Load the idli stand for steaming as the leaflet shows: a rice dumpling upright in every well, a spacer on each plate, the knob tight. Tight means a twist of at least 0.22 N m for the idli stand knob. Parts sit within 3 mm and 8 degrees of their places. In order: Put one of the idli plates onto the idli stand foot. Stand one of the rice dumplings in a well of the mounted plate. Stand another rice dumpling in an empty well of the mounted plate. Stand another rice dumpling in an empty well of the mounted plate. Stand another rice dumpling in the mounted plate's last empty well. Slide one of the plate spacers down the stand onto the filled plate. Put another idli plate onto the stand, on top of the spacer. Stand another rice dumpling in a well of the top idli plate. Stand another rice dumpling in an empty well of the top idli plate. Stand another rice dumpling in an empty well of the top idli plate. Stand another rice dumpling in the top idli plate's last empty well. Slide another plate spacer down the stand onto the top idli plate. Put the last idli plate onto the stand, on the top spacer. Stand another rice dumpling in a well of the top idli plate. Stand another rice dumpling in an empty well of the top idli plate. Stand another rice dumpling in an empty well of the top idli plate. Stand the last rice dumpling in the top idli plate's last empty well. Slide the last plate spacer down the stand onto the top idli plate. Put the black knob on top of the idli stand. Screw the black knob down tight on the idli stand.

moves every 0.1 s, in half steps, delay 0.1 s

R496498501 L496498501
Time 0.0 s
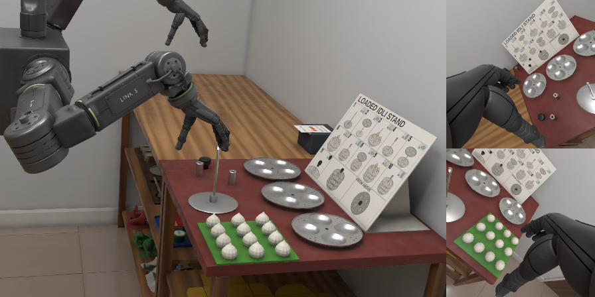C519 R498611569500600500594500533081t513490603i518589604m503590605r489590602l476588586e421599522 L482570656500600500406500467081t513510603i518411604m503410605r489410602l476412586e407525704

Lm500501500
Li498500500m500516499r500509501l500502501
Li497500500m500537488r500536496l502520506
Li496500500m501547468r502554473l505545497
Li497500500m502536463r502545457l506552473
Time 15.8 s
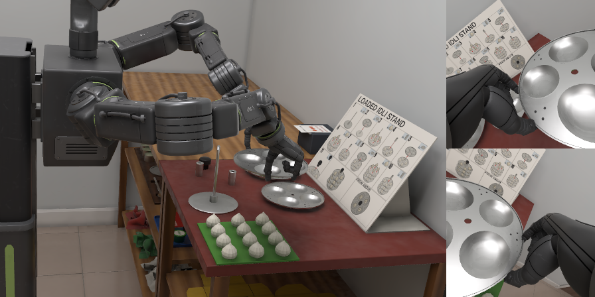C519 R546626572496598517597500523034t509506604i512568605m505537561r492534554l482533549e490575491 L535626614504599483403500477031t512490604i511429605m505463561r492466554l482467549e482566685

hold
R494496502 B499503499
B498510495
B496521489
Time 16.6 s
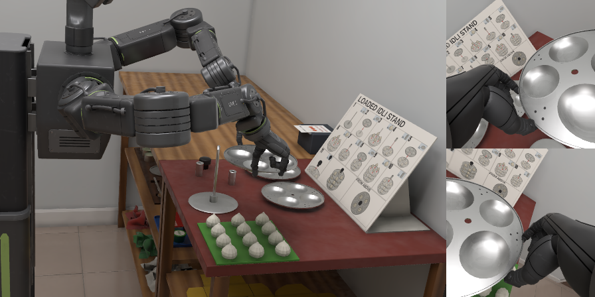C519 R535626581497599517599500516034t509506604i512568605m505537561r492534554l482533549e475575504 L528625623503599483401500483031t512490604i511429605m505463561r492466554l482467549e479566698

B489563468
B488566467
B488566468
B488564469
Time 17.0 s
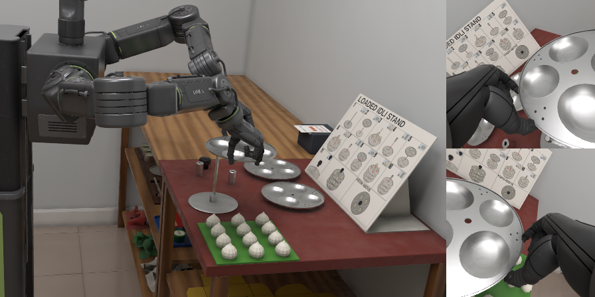C519 R523626593498598517600500508034t509506604i512568605m505537561r492534554l482533549e460575519 L520625636501599483400500491031t512490604i511429605m505463561r492466554l482467549e478566712

B489560470
B490554473
B491546477
B493536482
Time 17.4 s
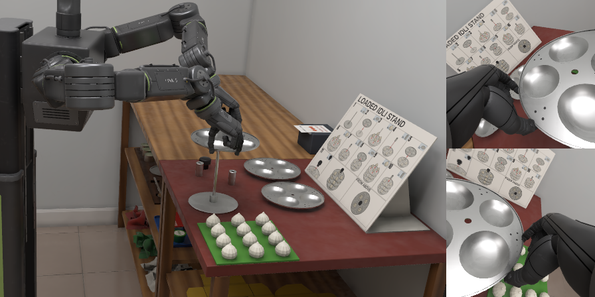C519 R512625607500599517600500500034t509506604i512568605m505537561r492534554l482533549e442575539 L512625650500598483400500500031t512490604i511429605m505463561r492466554l482467549e477566729

B495525487
B497514493
hold
hold
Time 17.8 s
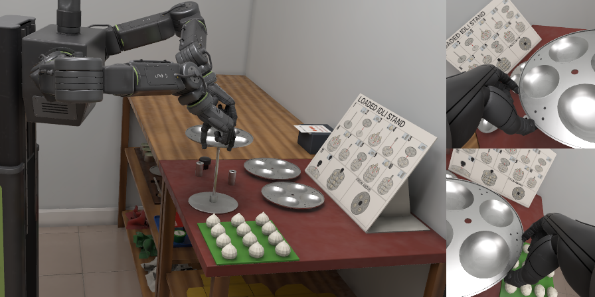C519 R509625612500599517600500496034t509506604i512568605m505537561r492534554l482533549e434575549 L510625655499598483400500503031t512490604i511429605m505463561r492466554l482467549e477567737

hold
hold
hold
hold
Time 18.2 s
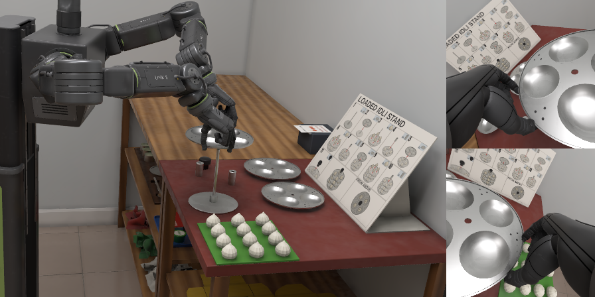C519 R509626611500598517600500496034t509506604i512568605m505537561r492534554l482533549e434575548 L510626654499599483400500503031t512490604i511429605m505463561r492466554l482467549e477566737

hold
hold
R499508498 L496508495
R500518494 L498518492500500500500
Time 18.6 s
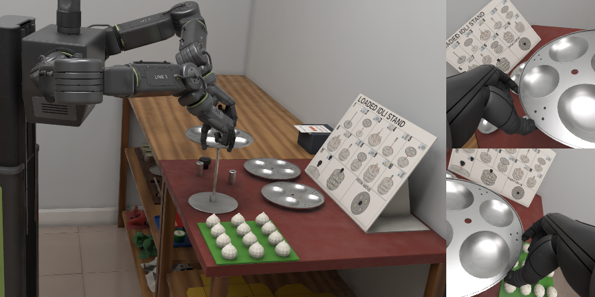C519 R509626611500598517600500496034t509506604i512568605m505537561r492534554l482533549e434575548 L510626654499599483400500503031t512490604i511429605m505463561r492466554l482467549e477567737

R500526494500498500500 L497528490
R501528496 L498528492
R499520498 L496520495
hold
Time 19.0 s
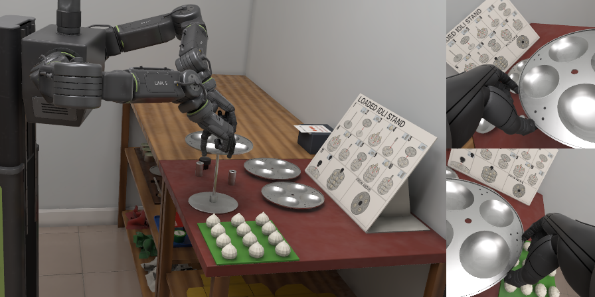C519 R509630610500598517600501497034t509506604i512568605m505537561r492534554l482533549e434577548 L510630653499599483400500503031t512490604i511429605m505463561r492466554l482467549e478569735

hold
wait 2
R497498505 L496500501
R497500505 L497502503
R493504506500504500500 L497504503500504500500
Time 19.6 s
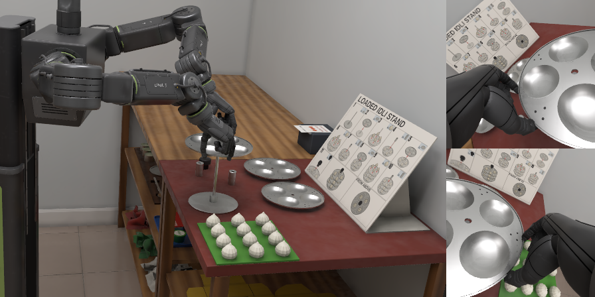C519 R509631610500598517600500497034t509506604i512568605m505537561r492534554l482533549e434578548 L510631653499599483400500503031t512490604i511429605m505463561r492466554l482467549e478569735

R493508504500506500500 L501508502500506500500
R491512505500508500500 L502512501500508500500
R491520505499510498500 L504522501498510501500
R491542505500510500500 L504544501498510501500
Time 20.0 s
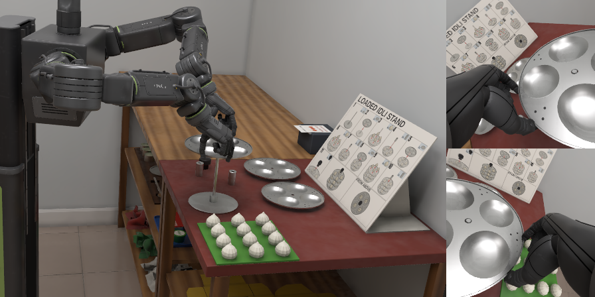C519 R508632610500598517600500495034t509506604i512568605m505537561r492534554l482533549e434578548 L511632653499599483400500505031t512490604i511429605m505463561r492466554l482467549e479570735

R491568505500510500500e515536500 L502568499498510501500e512538497
R491590505500510500500 L502590499499510498500e513550494
R490604503500510500500 L502604499499510498500e514560490
R490610503500510500500 L502612499500510500500e513566488
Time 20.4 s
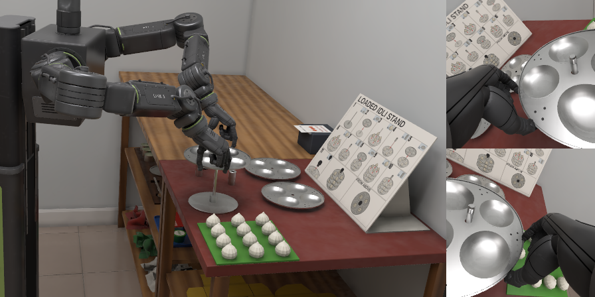C519 R507644610502598517599500489034t509506604i512568605m505537561r492534554l482533549e437584548 L512644653498599483401500511031t512490604i511429605m505463561r492466554l482467549e481578735

R491610505500508500500 L502612499500510500500
R493602504499506498500e528548510 L500602500
R495588504e523546508 L498588501
R497558503e516532506 L496558501
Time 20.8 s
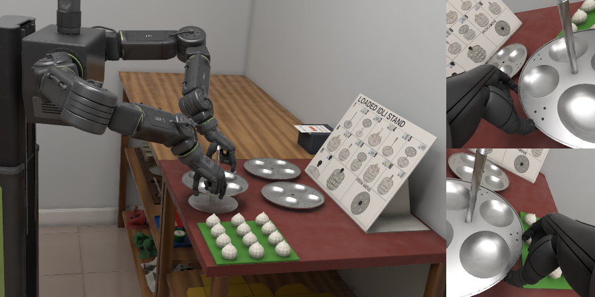C519 R506662610502599517599500485034t509506604i512568605m505537561r492534554l482533549e441591549 L513662653497599483401499515031t512490604i511429605m505463561r492466554l482467549e482589733

Re511516503
hold
hold
hold
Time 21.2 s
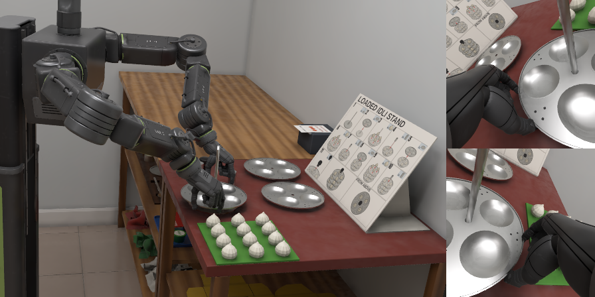C519 R506667611503599517599500484034t509506604i512568605m505537561r492534554l482533549e442593550 L513667653497599483401500515031t512490604i511429605m505463561r492466554l482467549e482592733

R498498494t504502500 L498500507t501500500
R496498487t504501500i501502500l501500501 L498498515t501502500i502501500m500500501r500500501l501500501
R494492481t503499500i500504500m500500501r500500501 L500494523t500504500i501499500
R494486479498500501500i500505500l500500501 L502486527498500501500t500504500i501498500
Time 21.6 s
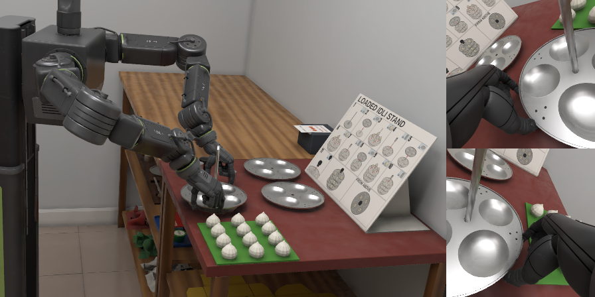C519 R506667609503599517599500484033t512507604i513569605m505537561r492534554l482533549e440593549 L513667654497599483401500515031t513491604i512430605m505463561r492466555l482467549e482592734

R495480485491490498500 L500478523494496500500m500500501l500500501
R497474490482480497500 L501472516489492499500
R499474496474472495500 L504470513487488500500
R501472496472468496500 L506472515485486500500e495492524
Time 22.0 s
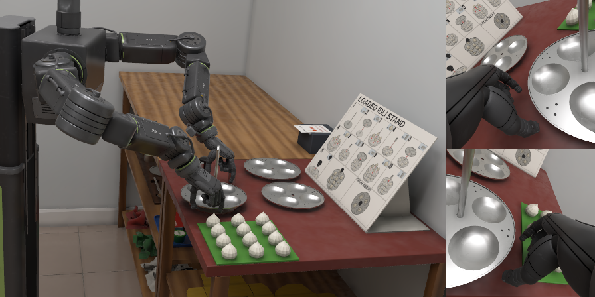C519 R505665606503599513599499489037t512506604i512573605m505537562r492534555l482533550e438592548 L513664657498598480401500514036t512494604i513428605m505463562r492466555l482467550e482591738

R502478491469468494500e500494500 L510480520485486500500
R504482486469468494500e495502497 L511484524484486501500
R505490482469468494500e493508496 L514490527484486501500
R506492479471468494500e496500499 L517492528484486501500
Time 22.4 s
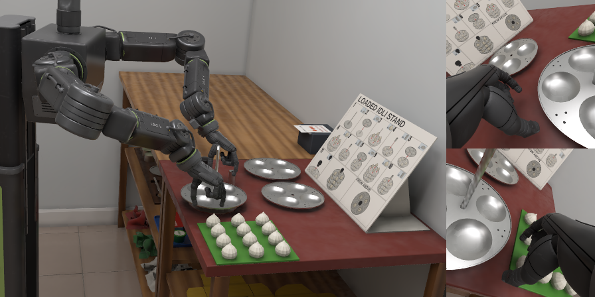C519 R506661604505600495599495510037t512506604i513573605m505537562r492534555l482533550e437591547 L515660660500596471400501505036t512494604i513428605m505463562r492466555l482467550e480591744

R506494479471468494500 L517494530484486501500
R506496479471468494500 L518496532485486500500
R505496480470468496500 L517494530484486501500
R504496478470468496500e493506496 L517494530483486499500
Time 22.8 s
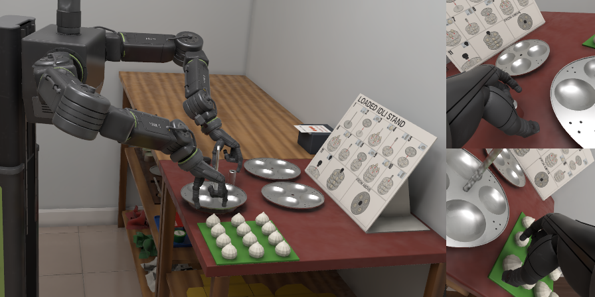C519 R508660600510598482596495526037t512506604i512573605m505537562r492534555l482533550e436590547 L518659664501593464400501498036t512494604i513428605m505463562r492466555l482467550e479592749

R504496478469468494500 L517496530483486499500
R504496478471468494500 L515496529485486500500
R504498484480478495500 L510496520
hold
